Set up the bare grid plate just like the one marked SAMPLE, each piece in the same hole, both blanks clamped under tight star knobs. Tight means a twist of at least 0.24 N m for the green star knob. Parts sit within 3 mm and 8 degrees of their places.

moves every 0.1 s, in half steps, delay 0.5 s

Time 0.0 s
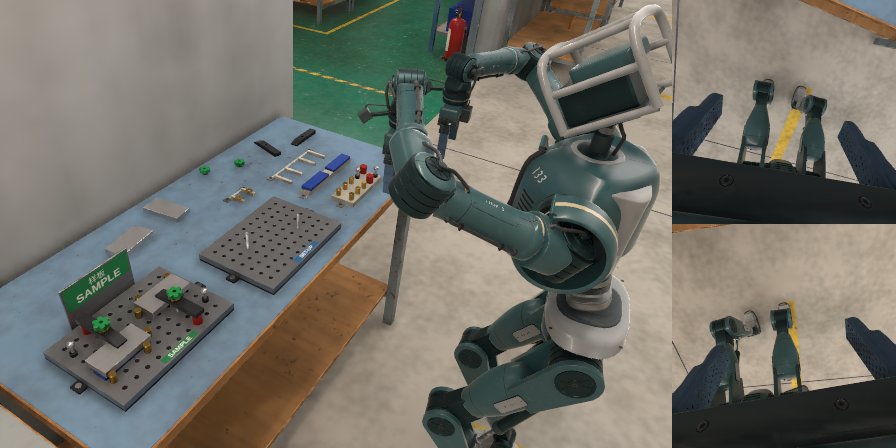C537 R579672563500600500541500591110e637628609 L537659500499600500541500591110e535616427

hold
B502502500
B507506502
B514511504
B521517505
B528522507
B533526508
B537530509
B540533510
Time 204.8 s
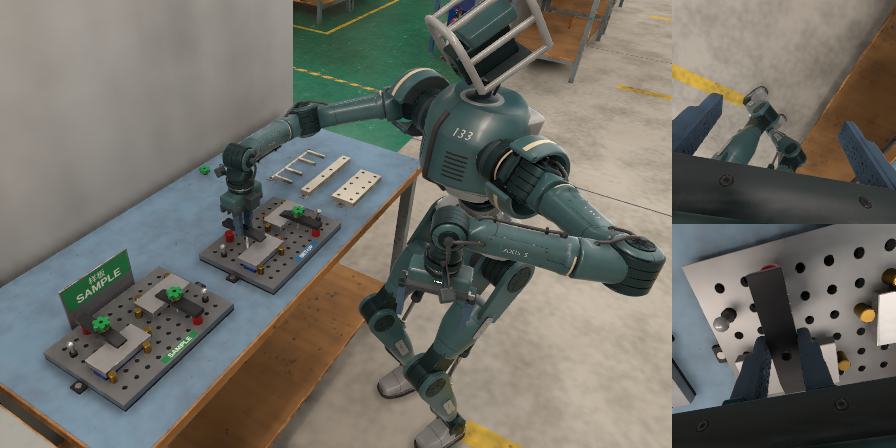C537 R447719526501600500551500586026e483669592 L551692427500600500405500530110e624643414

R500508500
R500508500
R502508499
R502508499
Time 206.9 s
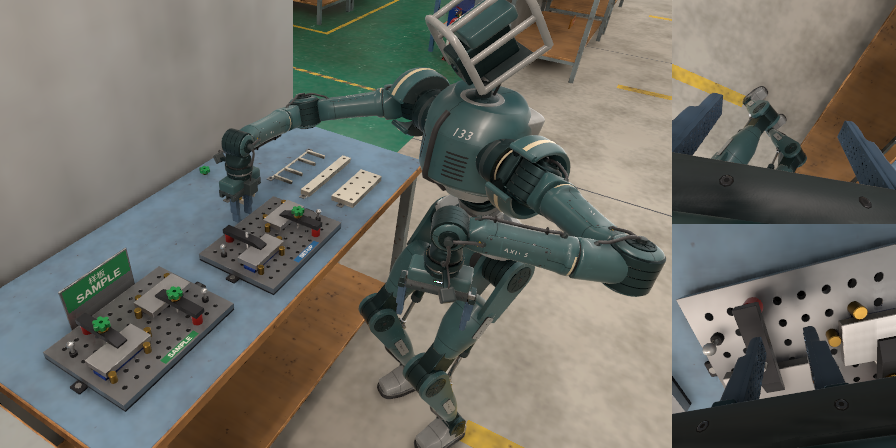C537 R444715540500600500551500586037e483668601 L551692427500600500405500530110e624643414

R479536597
R482542587
R485542571
R491532541
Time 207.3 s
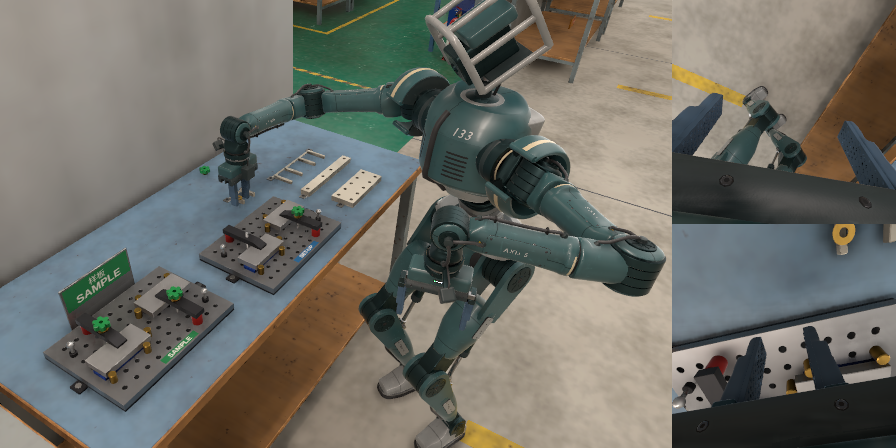C537 R440719562500600500551500586037e487668618 L551692427500600500405500530110e624643414

R498516513
R500504500
hold
hold
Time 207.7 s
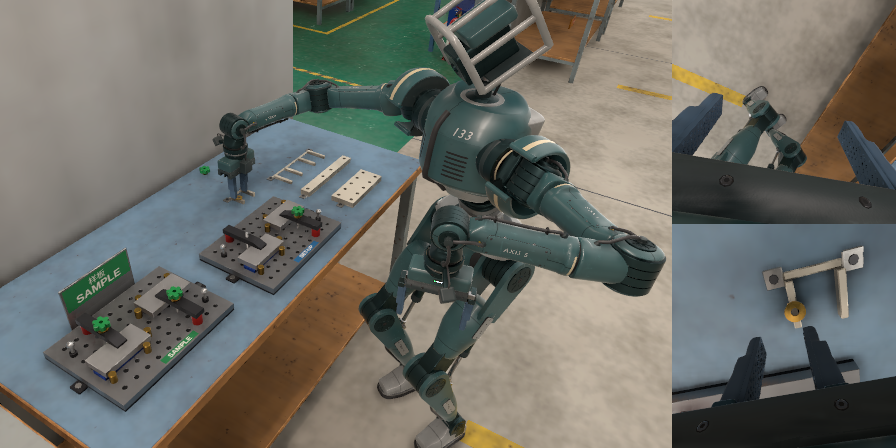C537 R435728582501600500551500586037e492668630 L551691427500600500405500530110e624643414

R499506498500500500496
R499512498
R500514500
R499512503
R498508501
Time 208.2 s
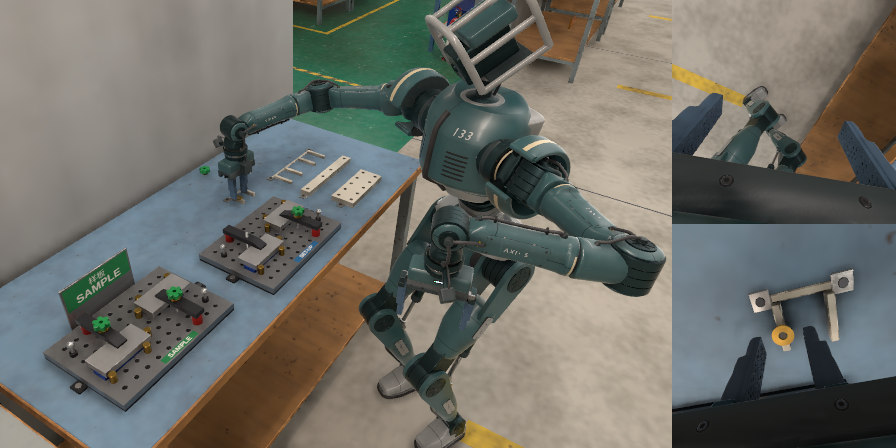C537 R435731586501600500551500586037e494669632 L551692427500600500405500530110e624643414

R500506500
hold
hold
R500500500
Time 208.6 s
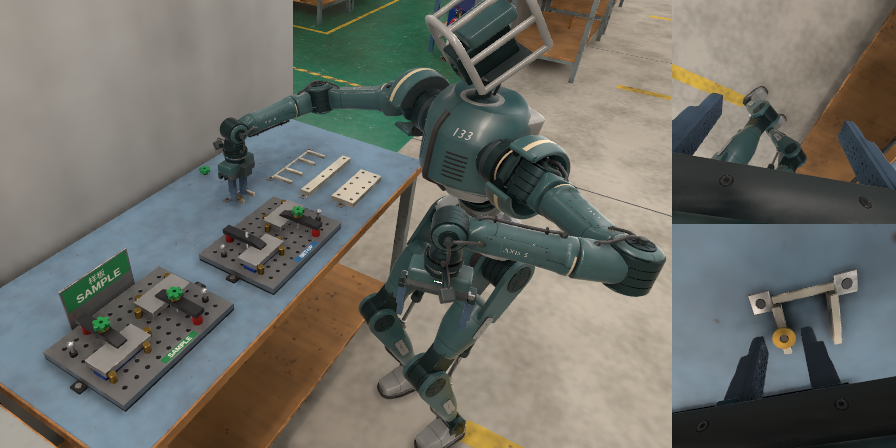C537 R435733586501600500551500586033e493670631 L551692427500600500405500530110e624643414

hold
hold
R500500500500500500467
hold
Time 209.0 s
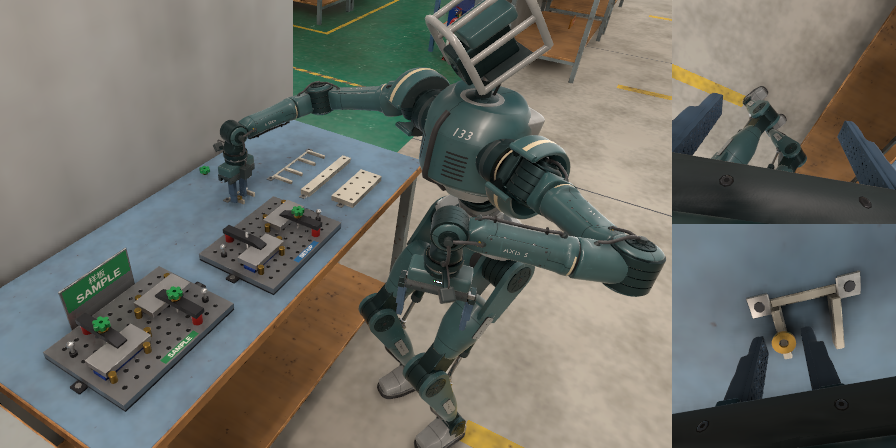C537 R435734586501600500551500586033e493670631 L551692427500600500405500530110e624643414

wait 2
R500496500
R500486500
R505472483
R511460454
R518456426
